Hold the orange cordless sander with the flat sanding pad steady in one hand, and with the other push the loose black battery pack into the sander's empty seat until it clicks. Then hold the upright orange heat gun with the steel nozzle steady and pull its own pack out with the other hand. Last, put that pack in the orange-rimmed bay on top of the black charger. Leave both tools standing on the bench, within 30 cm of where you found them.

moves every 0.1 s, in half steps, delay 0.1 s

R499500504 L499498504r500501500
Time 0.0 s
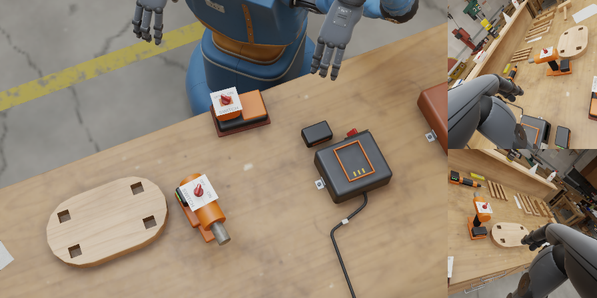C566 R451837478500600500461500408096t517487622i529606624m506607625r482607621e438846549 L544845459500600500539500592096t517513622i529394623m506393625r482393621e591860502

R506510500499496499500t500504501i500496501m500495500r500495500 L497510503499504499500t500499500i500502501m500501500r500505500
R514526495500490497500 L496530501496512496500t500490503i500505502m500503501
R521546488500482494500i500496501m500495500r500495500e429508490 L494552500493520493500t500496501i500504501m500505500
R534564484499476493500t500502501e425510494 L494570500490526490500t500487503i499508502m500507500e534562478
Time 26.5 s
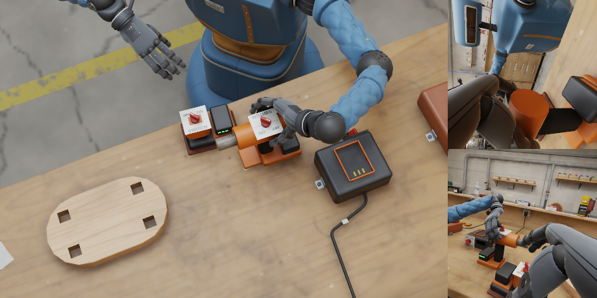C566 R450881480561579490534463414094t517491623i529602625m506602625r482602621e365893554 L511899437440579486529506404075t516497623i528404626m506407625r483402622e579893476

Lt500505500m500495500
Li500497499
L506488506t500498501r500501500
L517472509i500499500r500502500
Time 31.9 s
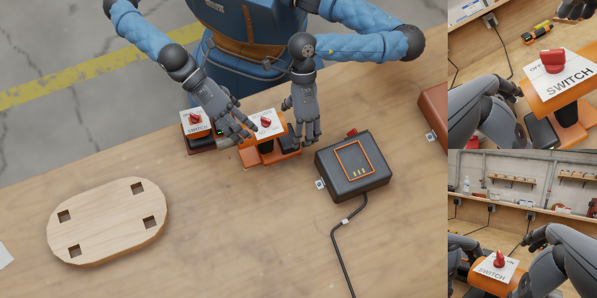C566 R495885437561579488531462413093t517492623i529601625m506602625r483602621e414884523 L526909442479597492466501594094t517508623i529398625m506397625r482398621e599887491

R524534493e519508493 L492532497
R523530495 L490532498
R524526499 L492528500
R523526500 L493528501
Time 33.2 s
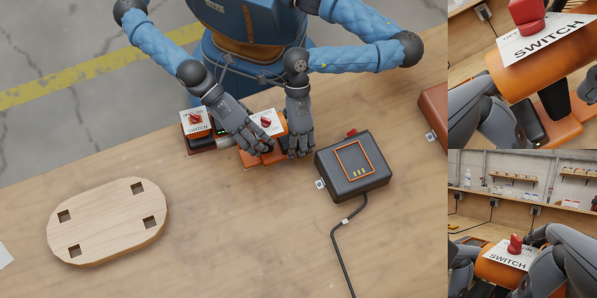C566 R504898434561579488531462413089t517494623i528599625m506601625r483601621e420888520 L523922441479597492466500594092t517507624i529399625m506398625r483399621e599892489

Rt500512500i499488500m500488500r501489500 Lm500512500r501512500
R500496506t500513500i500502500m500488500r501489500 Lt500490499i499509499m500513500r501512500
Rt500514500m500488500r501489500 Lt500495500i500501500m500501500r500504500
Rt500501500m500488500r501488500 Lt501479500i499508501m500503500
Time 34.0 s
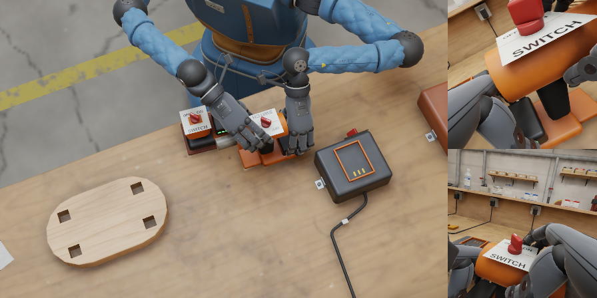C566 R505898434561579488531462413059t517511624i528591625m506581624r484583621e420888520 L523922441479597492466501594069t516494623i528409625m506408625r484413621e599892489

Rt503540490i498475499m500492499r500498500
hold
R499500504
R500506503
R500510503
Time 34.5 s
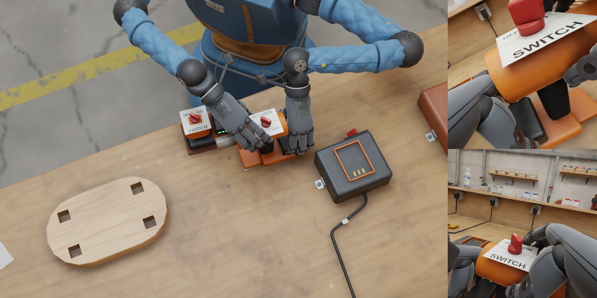C566 R505898435560579488531463412057t517512624i528591624m506580624r484581621e420888520 L523922441479597492466500594069t516494624i528409625m506408624r484415621e599892489

R500514503
R500514503 L500490503
R500514503 L500484503
L501476504
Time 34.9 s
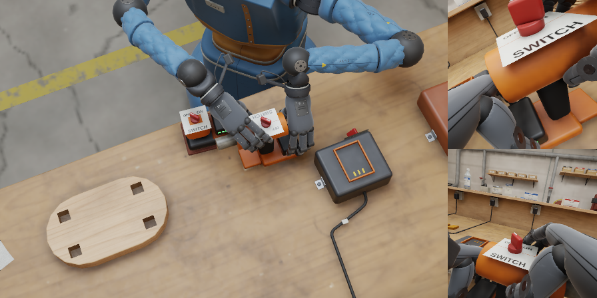C566 R504899435561578488531463413057t517512624i528592624m506581624r484581621e420888520 L523922441479597492466500594069t516494624i528409625m506408624r484415621e599892489

L504468504
Rt503538490i498473498m500491498 L511466506
L520464509
L522464512t506460493m500514499
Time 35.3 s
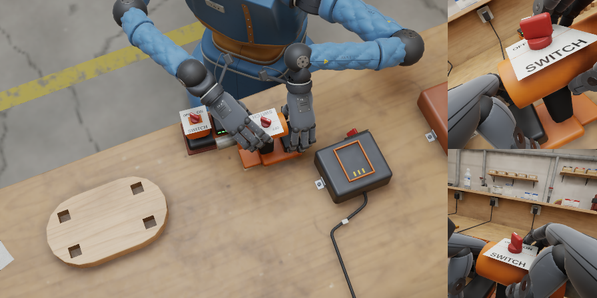C566 R504899435561579488531463413057t517513624i528592624m506581624r484581621e420888520 L524918441479597492466500594069t516494624i528409625m506408624r484415621e600891490

L522468512
L515480507e507492510
Le500494503
L500494503
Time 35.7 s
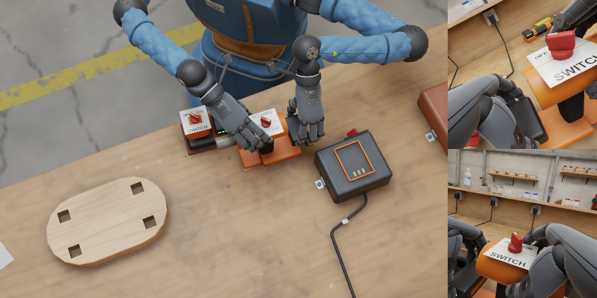C566 R504899435561579488531463413057t517513624i528591624m506581624r484581621e420888520 L529912443479597492466500594069t517494624i528409625m506408624r484415621e602890493

hold
Rt501532493i498477500m500492499
R500508503t500514499i499491501m500497500 L507488496
R500504503t500499500i500500501m500501500 L520480489
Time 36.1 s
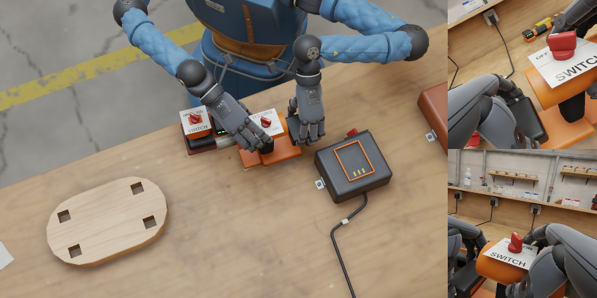C566 R504899435561579488531463413057t518513624i528592624m506581624r484581621e420888520 L529912443479597492466500594069t517494624i528409625m506408625r484415621e602890493

R501500501t500499500i500501500m500501500r500501500 L533472482
R500496503t500499500m500502500r500503500 L543464478500498500500
Rt500499500i500501500m500502500r500504500 L550462474
Rt500497500i500503500m500505500r500505500 L554462470499498501500
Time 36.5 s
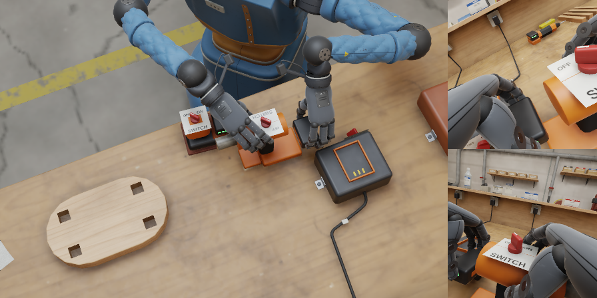C566 R505899434560579488531463413062t517509624i528594624m506582624r484582621e420888520 L536907438479597492466500594069t517494624i528409625m506408625r484415621e604891494

Rt500488499i501508500m500510500r499509500 L557464467
Rt500483499i501510500m500514501r499513500 L557468467497496500500
Rt500484499m500516500r499515500 L560472467e507502507
R499496504i500504499 L560478467e507502507
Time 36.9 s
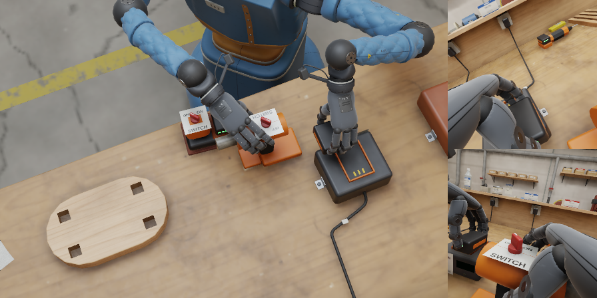C566 R505899434561579488531462413082t517499623i529603624m506592624r483592622e420888520 L549900431478597491464500593069t517494624i528409625m506408625r484415621e607893497

R490486507t500497500 L556490468499498501500e507504507
R480474508i500499500 L551504470499496501500
R467458509i500501500 L536520479
R460446513i500501500 L521534490
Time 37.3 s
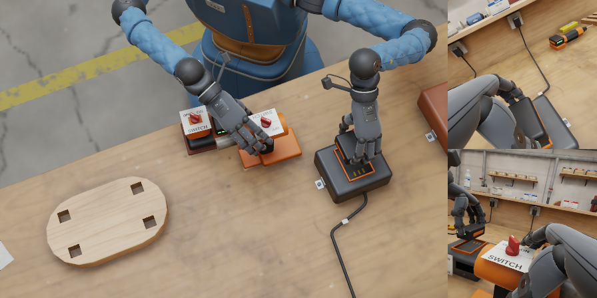C566 R502896435561579488531462413096t517490623i529603625m506603624r482602621e418887521 L562899423478597491462500593069t517494624i528409625m506408625r484415621e609894499

R456438518i500501500e481468515 L510536499
R454434519e484466515 L501530501
R454430527 L497520503
R455430537 L497514503
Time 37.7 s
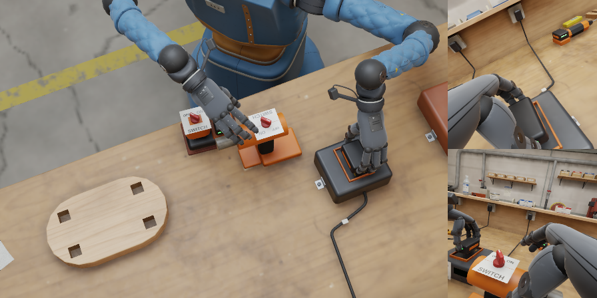C566 R493883437561579487531462413096t517490623i529603625m506603624r482602621e413880524 L565907421478597490462501593069t517494624i528409625m506408625r484415621e612899501

R457428544 L499510504
R462432545 L501510504
R470446535 L500506503
R477460528
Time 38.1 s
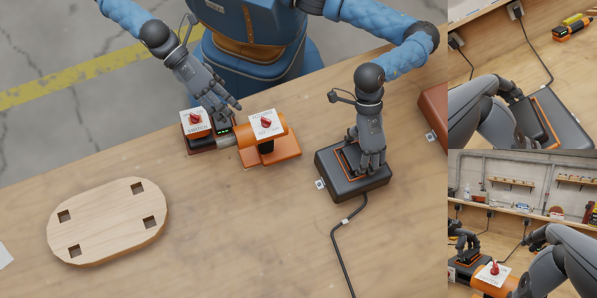C566 R484868446561579487531462413096t517490623i529603625m506603624r482602621e406873530 L565910421478597490462501592069t517494624i528409625m506408625r484415621e613900502

R487478518
R494492508
hold
hold
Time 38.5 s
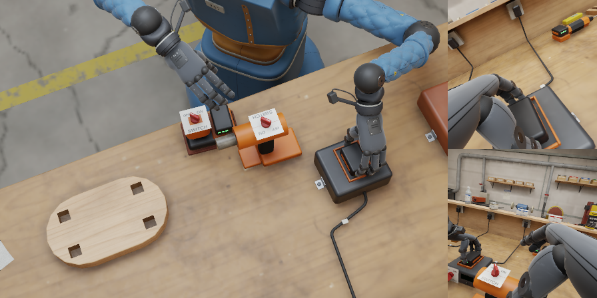C566 R481863449561579488531462413096t517490623i529603625m506603624r482602621e404871532 L565911421478597490462500593069t517494624i528409625m506408625r484415621e613900502

Lt503475498i499515500m500508500
Lt500496500i500503500m500502500
Lt500501500i500499500m500499500r500499500
Lt500501500i500499500m500499500r500498500
Lt500501500i500498500m500498500r500497500
Lt500502500i500498500m500498500r500496500
Lt500509499i501494500m500492500r499490500
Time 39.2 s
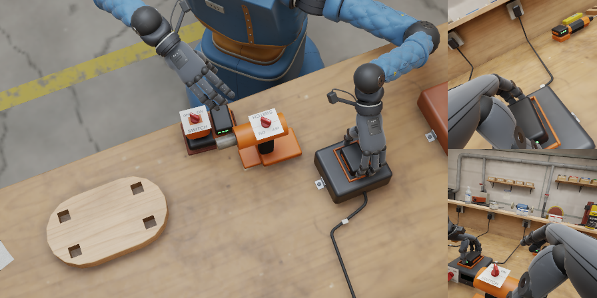C566 R481863449561579488531462413096t517490623i529603625m506603624r482602621e404871532 L565911421478597490462501592074t517497624i528406625m506406625r484414621e613900502

Lt500513499i501489499m500488500r499484499
L500498503t500510500i501492500m500491500r499484499
Li500497500m500498500r499487498
Li500502501m500502500r500497500
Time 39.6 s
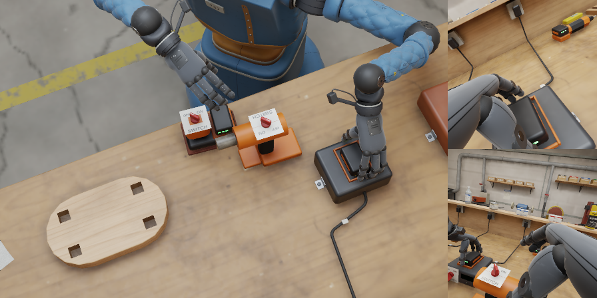C566 R481863449561579488531462413096t517490623i529603625m506603624r482602621e404871532 L565911421478597490462501592096t517510623i529396624m506395625r482397620e613900502

R499496504 L497496503r500502501
L500488503
L506466506m500501500r500503501
L510444513t500499500
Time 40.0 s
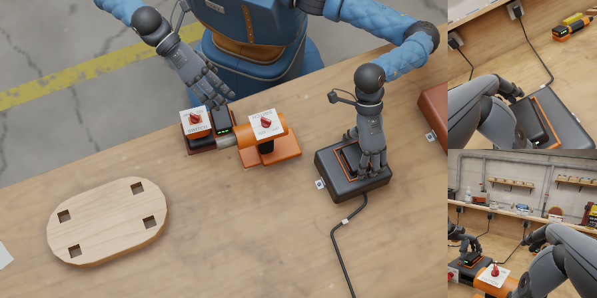C566 R481863449561579488531462413096t517490623i529603625m506603624r482602621e404871532 L565910421478597490462501593095t517509623i529398625m506397625r482397621e613900502

L512426521e493472498
L512420536
L507422557
L504430568
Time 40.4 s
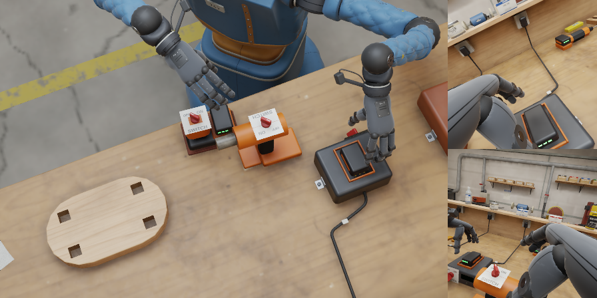C566 R481863449561579488531462413096t517490623i529603625m506603624r482602621e404871533 L568894427478597490462501592094t517508623i529398625m506398625r482398621e612895502

L502434571
L502440565
L500452552
L501468535
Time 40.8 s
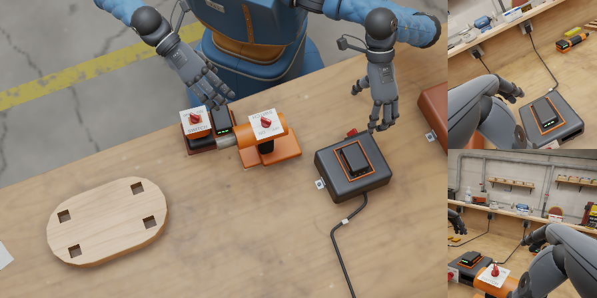C566 R481863449561579488531462413096t517490623i529603625m506603624r482602621e404871532 L569881441478597490462501592094t517508623i529398625m506398625r482398621e612892503

L500484517
L498494507
hold
hold
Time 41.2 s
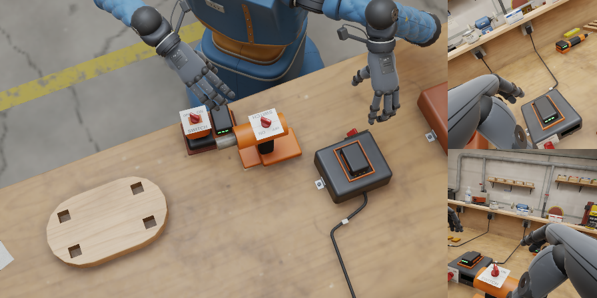C566 R481863449561579488531462413096t517490623i529603625m506603624r482602621e404871532 L569878444478597490462501592094t517508623i529398625m506398625r482398621e611890503

hold
hold
hold
hold
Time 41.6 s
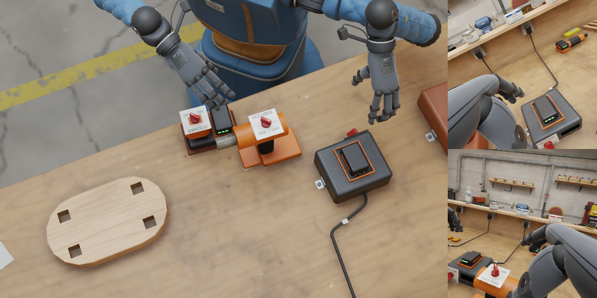C566 R481863449561579488531462413096t517490623i529603625m506603624r482602621e404871532 L569878444478597490462501592094t517508623i529398625m506398625r482398621e611890503

hold
hold
hold
hold
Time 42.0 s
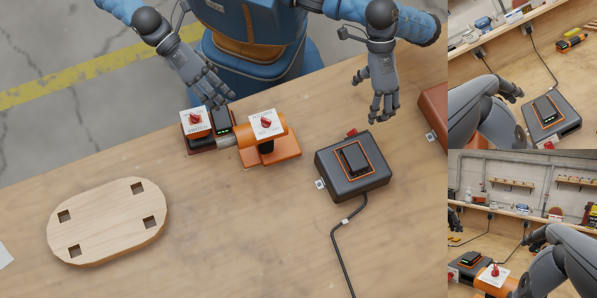C566 R481863449561579488531462413096t517490623i529603625m506603624r482602621e404871532 L569878444478597490462501592094t517508623i529398625m506398625r482398621e611890503

done
